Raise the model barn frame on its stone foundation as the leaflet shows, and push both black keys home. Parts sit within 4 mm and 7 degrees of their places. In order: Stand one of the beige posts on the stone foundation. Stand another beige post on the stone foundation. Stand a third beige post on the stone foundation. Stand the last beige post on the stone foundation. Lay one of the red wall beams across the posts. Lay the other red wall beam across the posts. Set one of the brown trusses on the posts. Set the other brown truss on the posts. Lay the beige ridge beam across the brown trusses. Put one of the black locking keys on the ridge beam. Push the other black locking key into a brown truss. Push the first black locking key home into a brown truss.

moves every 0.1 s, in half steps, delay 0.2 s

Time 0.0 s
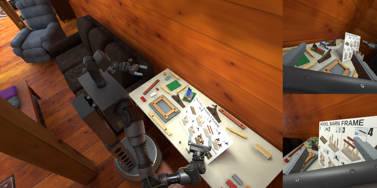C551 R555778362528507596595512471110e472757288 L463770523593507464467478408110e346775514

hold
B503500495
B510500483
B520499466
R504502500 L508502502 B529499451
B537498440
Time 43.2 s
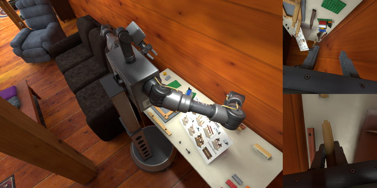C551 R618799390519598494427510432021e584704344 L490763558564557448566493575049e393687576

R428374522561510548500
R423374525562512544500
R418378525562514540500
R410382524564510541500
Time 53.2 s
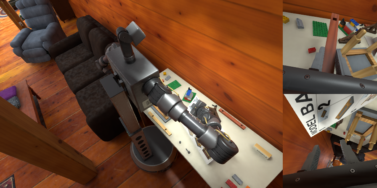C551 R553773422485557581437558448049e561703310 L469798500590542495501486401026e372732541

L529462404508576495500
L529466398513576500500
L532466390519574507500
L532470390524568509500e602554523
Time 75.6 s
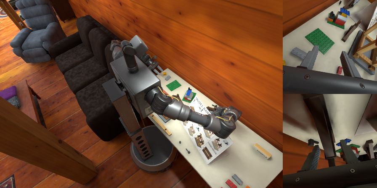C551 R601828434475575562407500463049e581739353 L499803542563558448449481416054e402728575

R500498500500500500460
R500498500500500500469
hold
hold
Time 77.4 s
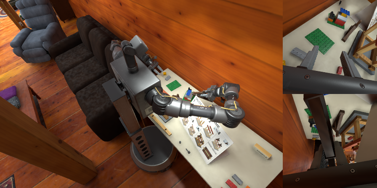C551 R571779451441569542459519411022e592713367 L499803542563558448449481416054e402728575

R369474479483426494500e499444619
R364490469484430492500e491452616
R365498467486436493500e483468615
R366502470489444494500e477492609
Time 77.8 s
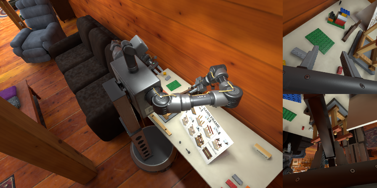C551 R546771449432574500510509401022e592702390 L499803542563558448449481416054e401728575

R370506471491452497500e473508607
R376514473492460499500
R387524477496468500500
R430538487497482501500
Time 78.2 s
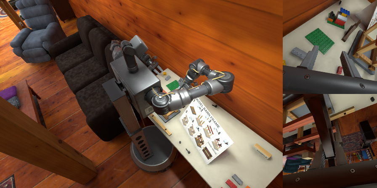C551 R520772443442575470547501412022e587702412 L499803542563558448449481416054e402728575

R470544493
R496532499
R503514499
hold
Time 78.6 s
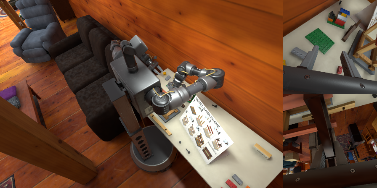C551 R507779440445574462556499417022e583710420 L499803542563558448449481416054e402728575

hold
hold
hold
R502506501502500501500
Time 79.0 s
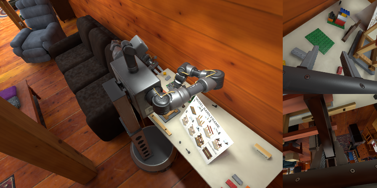C551 R507780440445574462556499417022e583710420 L499803542563558448449481416054e402728575

R502510501
R502514501
R500514500
R500518500
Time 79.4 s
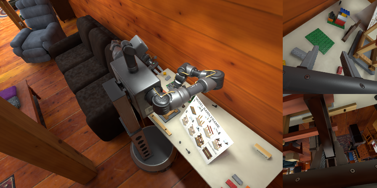C551 R508781441445575463556500417022e583711420 L499803542563558448449481416054e402728575

R501520498
R501516498
R500510500
hold
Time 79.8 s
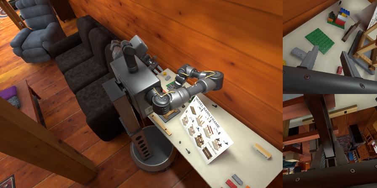C551 R508785440445575462556500417022e582714420 L499803542563558448449481416054e402728575

R500502500
hold
hold
R500502500500500500527 L509498482491492507495
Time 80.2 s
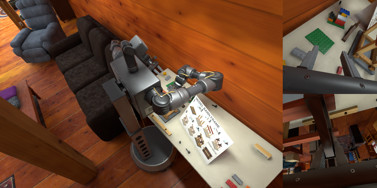C551 R508786441445575463556500417022e582714420 L499803542563558448449481416054e402728575

L518496462480482518500
L528496442469472533500
R500498500 L535498434461464543500
R506482502 L537498428455460547500
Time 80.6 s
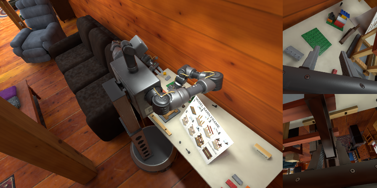C551 R508786441445575462556500417044e582714420 L502802536562559448461465415049e404731574

R514460507 L533498433455458547500
R525434513503506503500 L529500438456456550500
R537416516507514509500 L527502440458454550500
R559414513522528517500 L528502442458454550500
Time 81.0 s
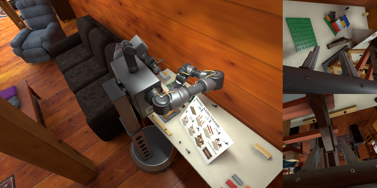C551 R510779442444575464555501417049e584709418 L509803522557562446503433426049e412739573

R578420510535538521500e553470334 L529502440458454550500
R581432506544548519500e539490303 L528502442460452551500
R574444506551552512500e518508297 L528502442462452552500
R567454510551556502500 L525506443463452553500
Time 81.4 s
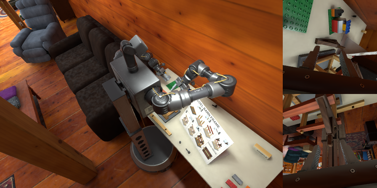C551 R524762445430571495532525409049e593702389 L515803510552566445549425456049e422747571

R567456514547560494500 L525506445463450553500
R572460514541564487500 L525510445464450551500
R584460510535570485500 L527510444466450551500
R599456503526572488500 L529510438467450554500
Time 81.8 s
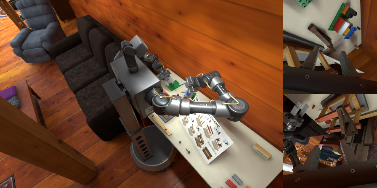C551 R538753447441567546497555416049e590705353 L520805499546569445582443497049e434754567

R611454499519568494500 L533510435468448552500
R616458498513558500500 L534516432470446551500e577528460
R608464497509546505500 L534522432473450550500
R584474497504532506500 L527530450480464535500
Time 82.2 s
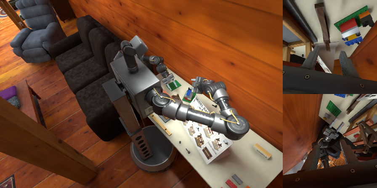C551 R560745447474560576464567435049e582705333 L526807486540573444590480539049e449761560

R558484498502518505500 L515536471489480519500
R530490498501508503500 L504526489495492507500
L499510497499498502500
hold
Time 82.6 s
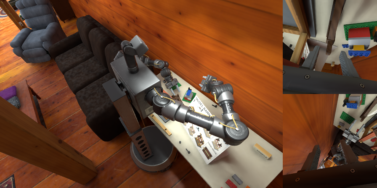C551 R573740446484557580452567443049e579704328 L531813478537574444583500555049e455765554

hold
hold
L505522493
L509546486
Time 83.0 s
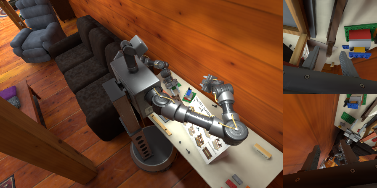C551 R573740446484557580452567443049e579704328 L530813478537574444584500555049e455765554

L509558482
L510552485
L507544486
L506530489500500500500
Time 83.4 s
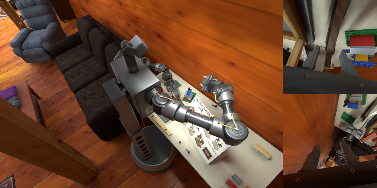C551 R573740447484558580452567443049e579704328 L532824475537574444584500555049e455770549

L502518494
hold
hold
L500500500500500500460
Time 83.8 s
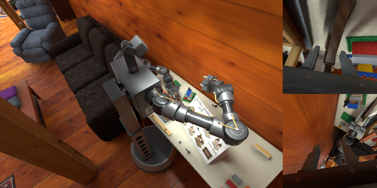C551 R573740447484558580452567443049e579704328 L533828474537574444584500555049e456772546

L500500500500500500460
L500500500500500500460
L500498500500500500460
L500500500500500500471
hold
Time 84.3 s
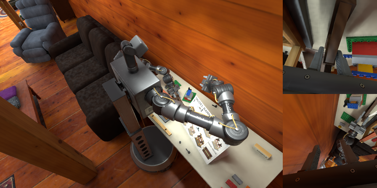C551 R573740447484558580452567443049e579704328 L533828474537574444584500555022e456772546

hold
hold
L500478500
L499454502502502501500
L497424508505518504500
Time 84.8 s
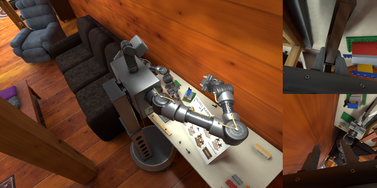C551 R573740447484558580452567443049e579704328 L533827474537574444584500555022e456772547

L493404514508540507500
L490390528507560511500e609392547
L486390538505572515500e620356551
L482392542503578516500e619330542
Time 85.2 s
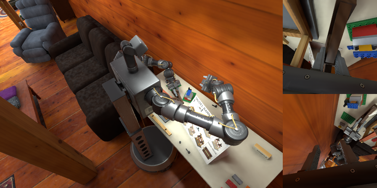C551 R573740447484558580452567443049e579704328 L532809476520578440594501534022e469758554

L478394543497580518500e611320522
Re499494497 L471392543493580519500e603318498
L466392541490578520500e591318474
L448396530488574515500e572332467
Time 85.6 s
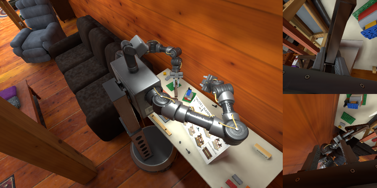C551 R573741447484558580452567443049e579703328 L527787485477577440597512479022e492724559

L427408518488572510500e550348463
L400446493489564500500e518406479
L385486470488554491500e499468497
L377506459487544484500
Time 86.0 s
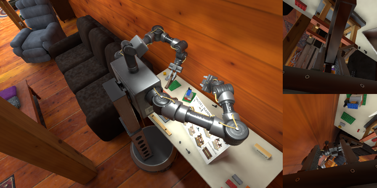C551 R573741446484557580452567443049e579703328 L514770488446571454575515435022e502695553

L382508461486534480500
L390516463488520485500
L405524469494510493500
L441536480
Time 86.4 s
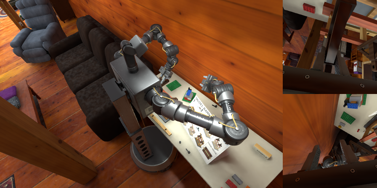C551 R573740447484558580452567443049e579703328 L490773480445574462558501418022e498699558

L477542492498502499500
L497530497
L500512500
hold
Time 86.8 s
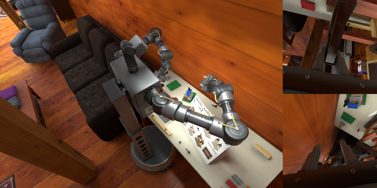C551 R573740447484558580452567443049e579703328 L482780477444574462556500417022e497707558

hold
hold
L502504501
L502510501502498501500
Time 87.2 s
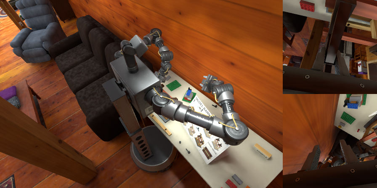C551 R573740447484558580452567443049e579703328 L482780477445574462556499417022e497707558

L500514500
L498514499
L498518499
L500520500
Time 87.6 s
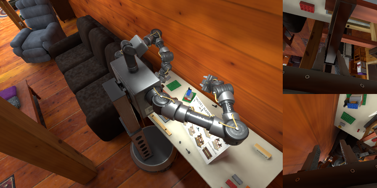C551 R573740447484558580452567443049e579703328 L482783477445574462557500418022e497709558

L500516500
L500510500
L500504500
L500502500
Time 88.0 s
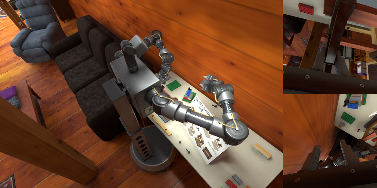C551 R573740447484558580452567443049e579703328 L482786477445574462557500418022e497712557

hold
hold
L500502500500500500527
hold
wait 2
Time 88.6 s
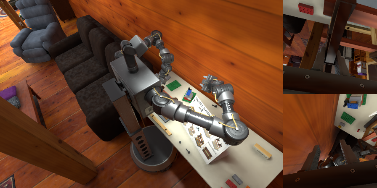C551 R573740447484558580452567443049e579703328 L482786477445574462557500418022e497712557

hold
hold
L500496500
L505482504
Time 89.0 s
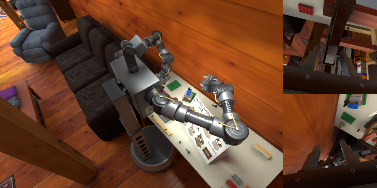C551 R573740447484558580452567443049e579703328 L482786477445574462557500418049e497712557

L511462510498500499500e498462510
L523442524491500495500
L533432538481498489500
L543450563466496477500
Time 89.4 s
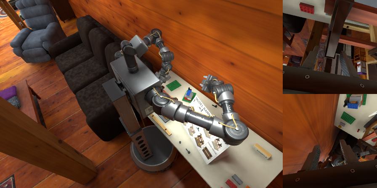C551 R573741446484557580452567443049e579703328 L485779479446574461557498418049e496705559

L546480583454492462500
L545502587455486449500
L539506578462480441500
L538506571472476436500
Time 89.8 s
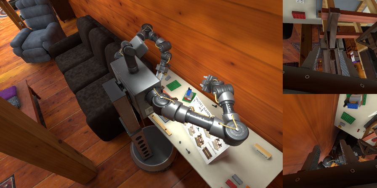C551 R573740447484557580452567443049e579703328 L494773494466571438556462426049e471702576

L539506568483470432500e335522537
L537508571495464434500e337518519
L533512585503460435500e342516506
L522516602511458442500
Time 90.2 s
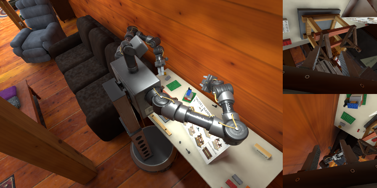C551 R573740446484557580452567443049e579703328 L502774509513566426543429444049e437707584

L506524615514458450500
L488528613515466461500
L474530599512474473500
L473526573508484484500
